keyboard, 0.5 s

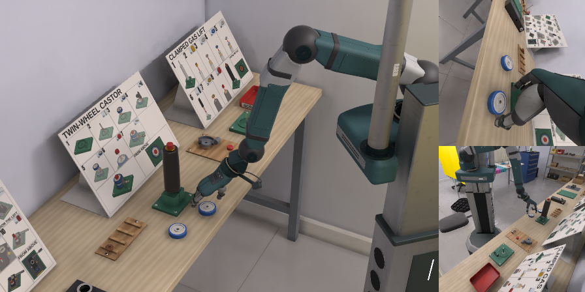R -46 1331 1562, -17 92 35, -89 0 -45, 48, tips 15 4 125, 15 89 126, 6 44 74. Base. Camera 1374, 0 59 81, 100 1 0

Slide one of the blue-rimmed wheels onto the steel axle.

> f22
